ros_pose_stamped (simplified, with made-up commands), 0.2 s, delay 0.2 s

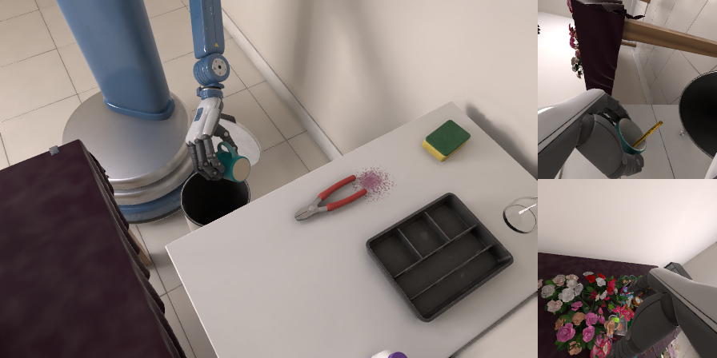R 844 71 1156, 0 0 -100, 100 0 0, 136, tips 21 -15 175, 30 148 177, 6 149 178, -18 150 173, -40 147 146. L 242 509 586, 36 61 -70, -90 42 -10, 69, tips 22 -18 176, 29 -107 178, 6 -109 178, -18 -109 172, -39 -105 155. Camera 809 774 1547, -50 -11 -86, -25 97 2
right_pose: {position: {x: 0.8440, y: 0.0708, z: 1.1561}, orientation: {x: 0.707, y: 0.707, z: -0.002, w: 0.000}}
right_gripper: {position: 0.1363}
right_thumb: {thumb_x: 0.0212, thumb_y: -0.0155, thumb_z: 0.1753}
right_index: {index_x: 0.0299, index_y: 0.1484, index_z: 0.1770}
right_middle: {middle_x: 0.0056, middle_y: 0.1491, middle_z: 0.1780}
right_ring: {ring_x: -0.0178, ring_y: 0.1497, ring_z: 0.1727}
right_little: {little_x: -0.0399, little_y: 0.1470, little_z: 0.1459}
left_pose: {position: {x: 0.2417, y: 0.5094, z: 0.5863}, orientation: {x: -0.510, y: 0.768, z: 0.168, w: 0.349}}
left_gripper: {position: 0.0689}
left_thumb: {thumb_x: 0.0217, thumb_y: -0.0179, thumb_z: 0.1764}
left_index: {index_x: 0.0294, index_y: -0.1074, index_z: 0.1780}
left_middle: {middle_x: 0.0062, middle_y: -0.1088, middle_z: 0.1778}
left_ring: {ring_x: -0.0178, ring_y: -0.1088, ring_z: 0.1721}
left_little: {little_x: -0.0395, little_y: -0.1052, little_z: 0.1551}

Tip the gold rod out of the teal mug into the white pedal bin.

right_pose: {position: {x: 0.8439, y: 0.0706, z: 1.1562}, orientation: {x: 0.707, y: 0.707, z: -0.001, w: 0.000}}
left_pose: {position: {x: 0.2378, y: 0.5060, z: 0.5863}, orientation: {x: -0.393, y: 0.805, z: 0.237, w: 0.376}}
left_gripper: {position: 0.0542}
left_thumb: {thumb_x: 0.0209, thumb_y: -0.0479, thumb_z: 0.1715}
left_index: {index_x: 0.0289, index_y: -0.0900, index_z: 0.1749}
left_middle: {middle_x: 0.0060, middle_y: -0.0995, middle_z: 0.1755}
left_ring: {ring_x: -0.0177, ring_y: -0.1058, ring_z: 0.1717}
left_little: {little_x: -0.0394, little_y: -0.1050, little_z: 0.1550}
